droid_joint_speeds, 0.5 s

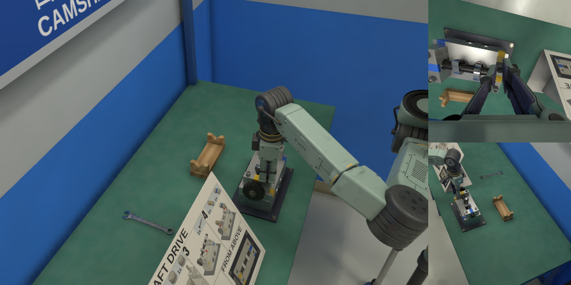R joints -88 100 73 122 72 99 132, 578 164 148, 0 -1 -100, -19 98 -1, 12. Torso joints 618. Base. Camera 418 909 945, 29 -68 -67, -93 -37 -3

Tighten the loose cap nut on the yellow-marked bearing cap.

[0.00, 0.01, 0.00, 0.01, 0.01, 0.00, -0.01, 0.78, 0.000, 0.000, 0.000, 0.000]
